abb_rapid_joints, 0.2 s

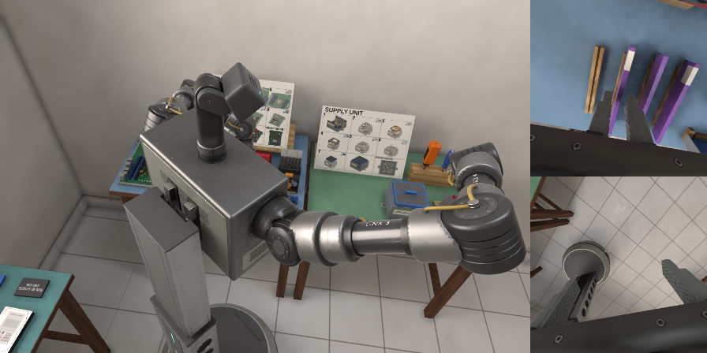R joints -15 130 15 114 -69 33 131, 400 -490 1320, 0 0 -100, 0 -100 0, 110. L joints 62 44 -98 103 -67 -26 5, 412 300 900, 0 0 -100, 64 -77 0, 18. Torso joints 930. Base. Camera -340 -548 2129, 50 47 -73, 72 -69 4
T_ROB_R: MoveAbsJ [-14.8,129.8,14.6,113.9,-68.6,33.0,130.7], vmax, fine, tool0;
T_ROB_R: g_MoveTo 110.0;
T_ROB_L: MoveAbsJ [62.1,43.8,-98.0,103.2,-67.0,-25.7,5.1], vmax, fine, tool0;
T_ROB_L: g_MoveTo 18.4;
Set_torso [930.4];
Set_base [0.0,0.0,0.0];

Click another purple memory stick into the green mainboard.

T_ROB_L: MoveAbsJ [61.0,43.4,-98.2,101.7,-65.6,-26.1,3.7], vmax, fine, tool0;
T_ROB_L: g_MoveTo 18.9;
